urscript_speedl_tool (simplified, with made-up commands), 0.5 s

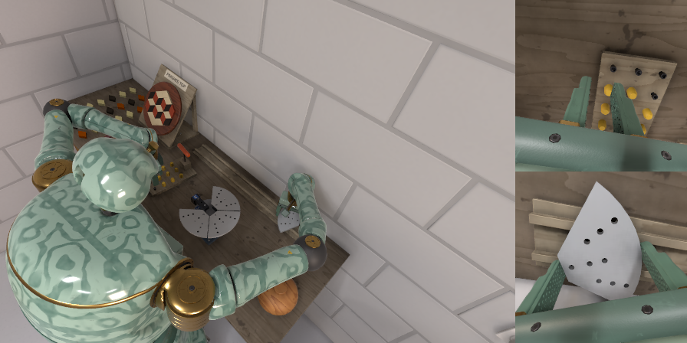R 228 963 619, 0 100 0, -94 0 34, 87. L -307 895 708, 0 100 -1, -57 1 82, 24. Base. Camera 992, 8 75 66, 99 -10 0

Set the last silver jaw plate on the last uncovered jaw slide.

right: speedl(in_tool([0.000, 0.000, 0.000, 0.00, 0.00, 0.00]), a=5)
right: rq_move(76)
left: speedl(in_tool([0.006, 0.025, 0.076, 0.00, -0.01, -0.13]), a=5)
left: rq_move(199)
set_base([0.000, 0.000, 0.000])
